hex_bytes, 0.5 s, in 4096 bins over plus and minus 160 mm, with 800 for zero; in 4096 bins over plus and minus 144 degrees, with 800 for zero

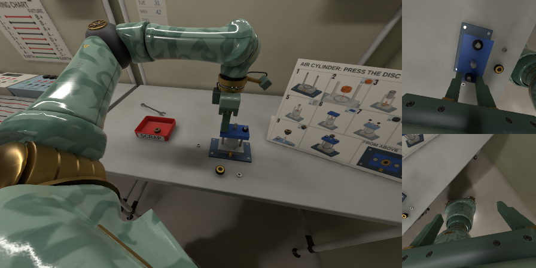R 398 131 23, 0 100 0, 75 0 -67, 110. L 76 272 328, 0 100 0, -18 0 -98, 28. Base. Head 42 44. Camera 395, 0 69 72, 100 0 0

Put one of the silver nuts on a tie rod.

8008008008008008000008F69886507FF7FF6F8BE9800800800800800
